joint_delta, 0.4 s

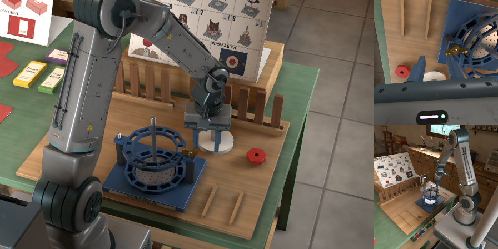R joints 4 24 -23 121 15 38 -53, 444 -168 152, 0 1 -100, -26 97 1, 40. Torso joints 545. Base. Camera -615 -482 1186, 71 25 -66, 33 -94 1

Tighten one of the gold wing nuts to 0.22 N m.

R493456493573484465502499 B500500500
